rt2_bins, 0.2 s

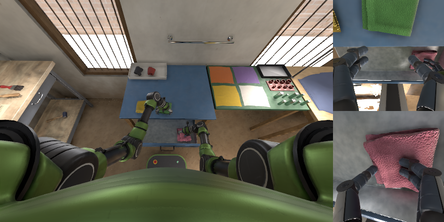R 372 -148 680, 0 26 -97, -1 -97 -26, 44, tips 0 -32 146, 12 29 146, -12 29 146. L 508 22 851, 0 2 -100, -12 -99 -2, 83, tips 0 50 145, 12 -49 147, -12 -50 147. Base. Head 0 63. Camera 96 0 1705, 45 0 -89, 0 -100 0

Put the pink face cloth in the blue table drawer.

0 128 126 128 128 128 128 154 128 128 128 128 129 128 128 128 128 143 127 126 128 128 125 88 128 128 128 128 128 128 128 128 128 128 128 128 128 128
